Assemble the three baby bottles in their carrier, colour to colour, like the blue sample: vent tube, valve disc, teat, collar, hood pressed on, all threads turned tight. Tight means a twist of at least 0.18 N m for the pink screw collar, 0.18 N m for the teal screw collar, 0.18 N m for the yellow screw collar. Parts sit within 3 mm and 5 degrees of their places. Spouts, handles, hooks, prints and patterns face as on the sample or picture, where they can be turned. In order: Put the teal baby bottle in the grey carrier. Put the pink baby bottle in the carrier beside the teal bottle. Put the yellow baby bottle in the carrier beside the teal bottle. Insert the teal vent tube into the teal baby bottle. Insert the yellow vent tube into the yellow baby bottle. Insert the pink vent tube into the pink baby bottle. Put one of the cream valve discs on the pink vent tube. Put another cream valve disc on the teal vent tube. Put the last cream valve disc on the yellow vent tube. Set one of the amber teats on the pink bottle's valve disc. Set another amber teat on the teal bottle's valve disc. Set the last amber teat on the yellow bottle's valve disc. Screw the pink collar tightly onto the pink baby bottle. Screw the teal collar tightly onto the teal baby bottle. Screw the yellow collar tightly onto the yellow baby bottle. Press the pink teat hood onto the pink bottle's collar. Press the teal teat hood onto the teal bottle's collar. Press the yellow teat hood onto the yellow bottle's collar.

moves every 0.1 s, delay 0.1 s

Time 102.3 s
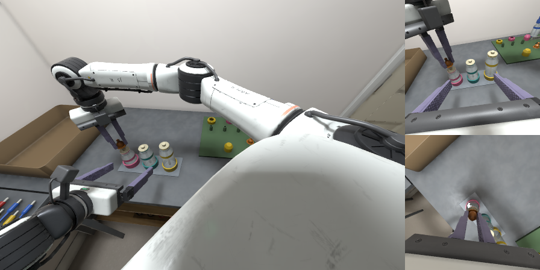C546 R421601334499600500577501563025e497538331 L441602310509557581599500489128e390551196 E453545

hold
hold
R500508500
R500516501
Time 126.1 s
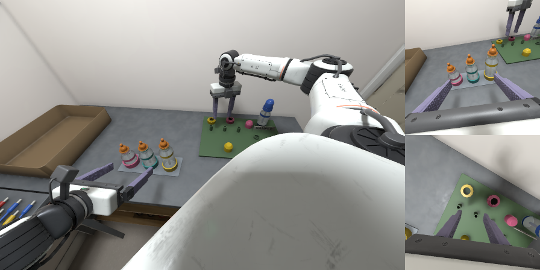C546 R529613394499600500597501524066e581539340 L441602310509557581599500489128e390551196 E453545

R532520532501504500500
R525518524501503499500
R516514516500502499500
R507507508
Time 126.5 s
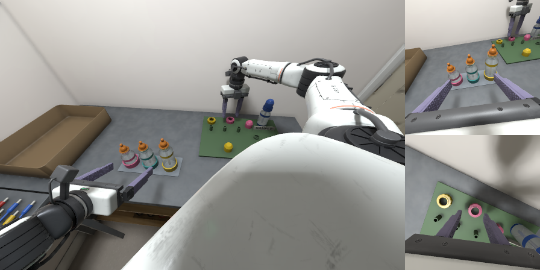C546 R540620405500600500598500519066e578541341 L441602310509557581599500489128e390551196 E453545

hold
R499500500501500500500
hold
hold
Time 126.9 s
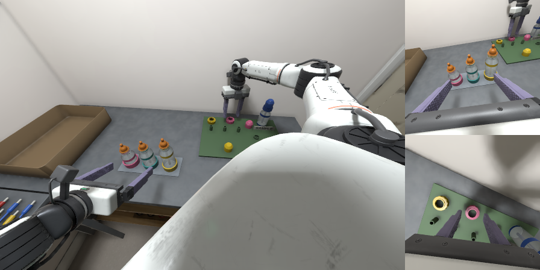C546 R541621406500600500598500519066e578542342 L441602310509557581599500489128e390551196 E453545

R500509500
R499517500
R499519500
R500516500
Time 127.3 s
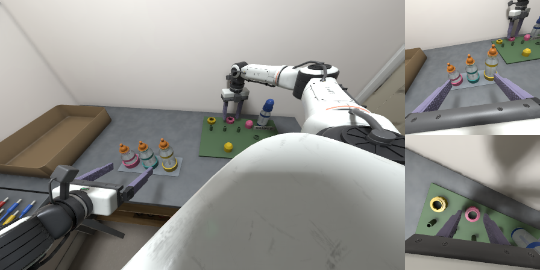C546 R541627406500600500598500519066e577543342 L441602310509557581599500489128e390551196 E453545

R500510500
hold
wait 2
R500499500500501500478
hold
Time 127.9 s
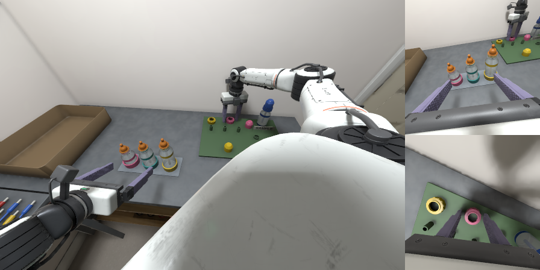C546 R541629406500600500598500519066e577544342 L441602310509557581599500489128e390551196 E453545

R500500500
hold
hold
hold
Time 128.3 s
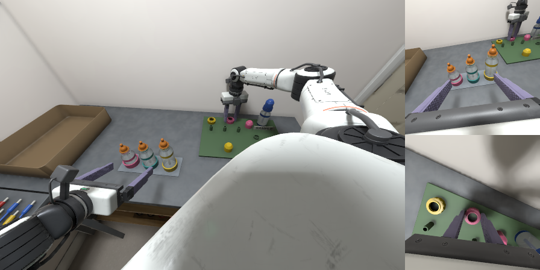C546 R541629406500600500598500518048e577544342 L441602310509557581599500489128e390551196 E453545

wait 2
R498494499500499500505 L500500500500500500496
R494488496
R482484489500498500500
R469484482500496500500
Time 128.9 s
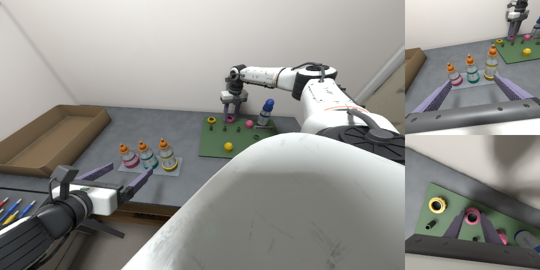C546 R538626405500600500598500519048e578543342 L441602310509557581599500489128e390551196 E453545

R460485477500495500500 L500500500500500500496
R457486475500494500500e493493504
R456487474499494500500 L500500500500500500496
R455488473499494500500
